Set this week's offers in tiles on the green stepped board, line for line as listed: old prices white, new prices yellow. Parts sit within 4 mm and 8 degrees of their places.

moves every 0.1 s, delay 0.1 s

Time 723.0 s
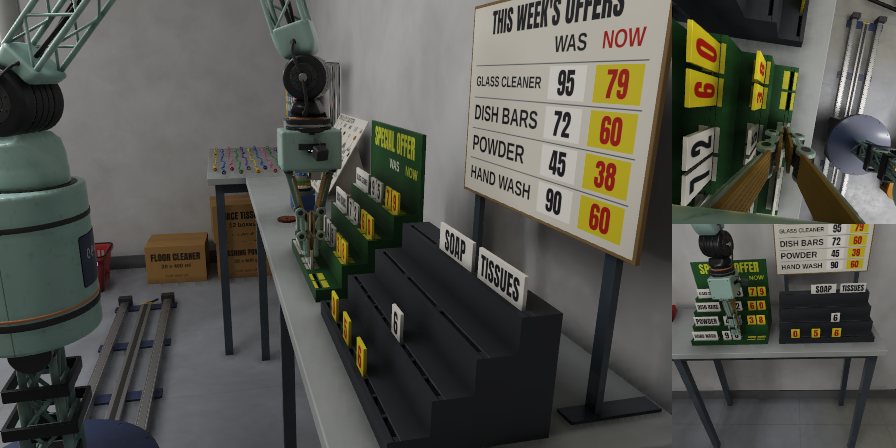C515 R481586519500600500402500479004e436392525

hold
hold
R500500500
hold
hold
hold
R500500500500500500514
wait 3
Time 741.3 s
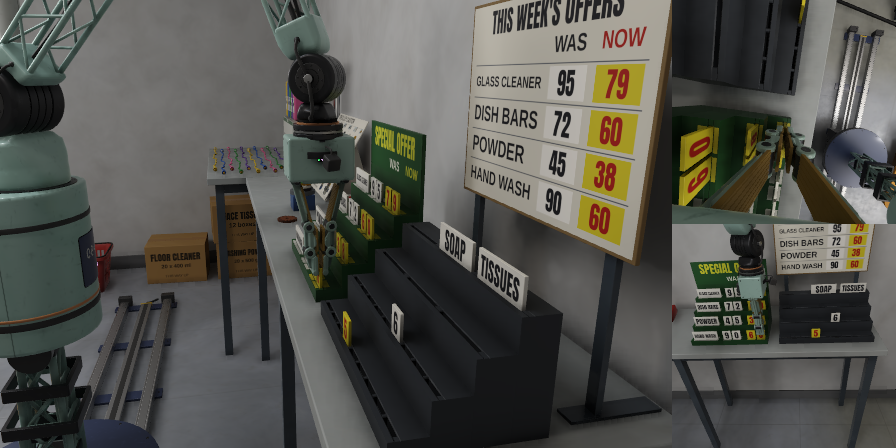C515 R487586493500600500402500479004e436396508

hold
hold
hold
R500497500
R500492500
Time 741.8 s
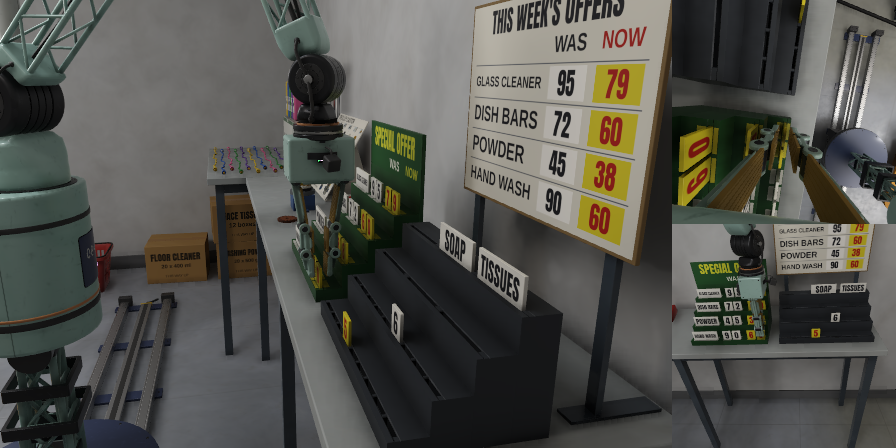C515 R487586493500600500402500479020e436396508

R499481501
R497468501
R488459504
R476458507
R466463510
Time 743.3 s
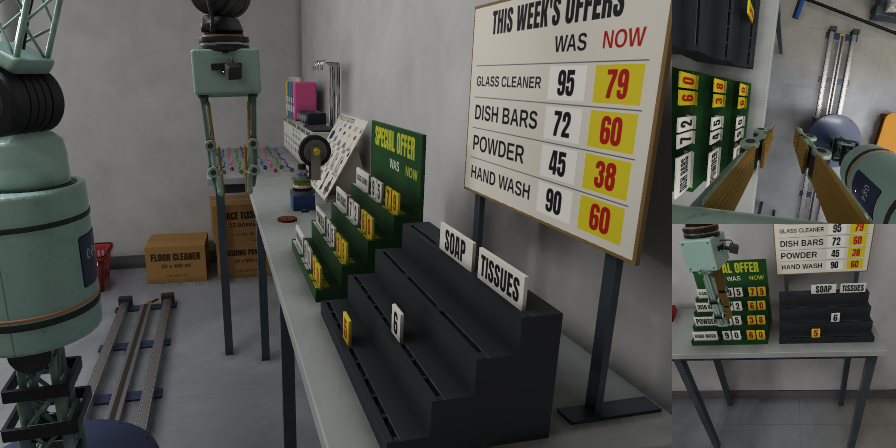C515 R445548505502600500402502479040e385361522

R497499501500500502500
hold
hold
hold
hold
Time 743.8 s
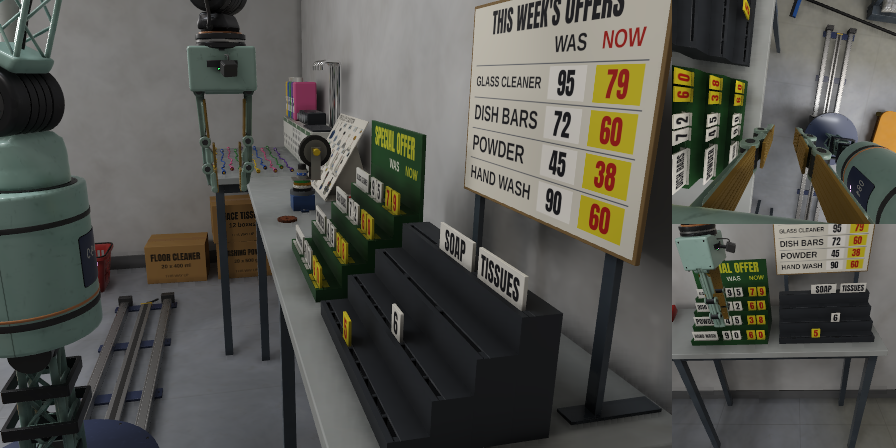C515 R443547505500600499402500479040e385361523

hold
hold
hold
hold
hold
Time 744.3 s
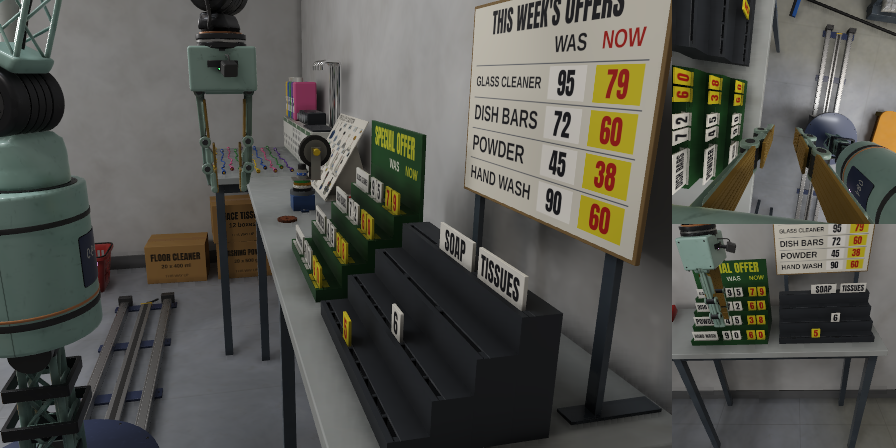C515 R443547505500600500402500479040e385361523

hold
hold
hold
hold
hold
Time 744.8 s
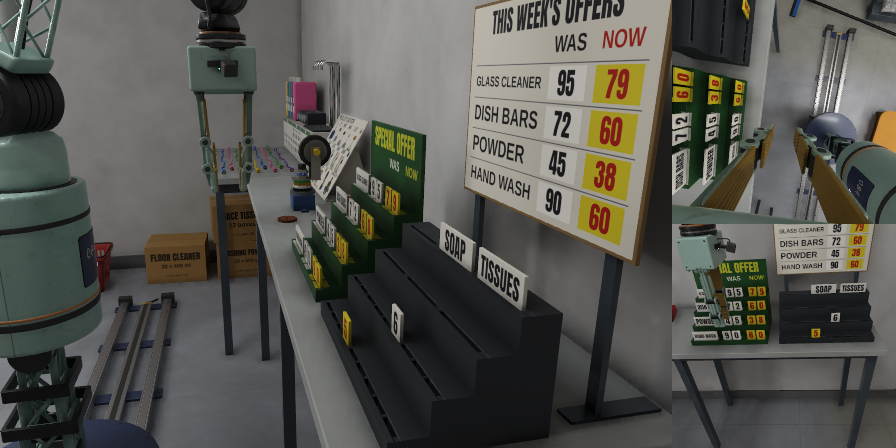C515 R443547505500600500402500479040e385361522

done
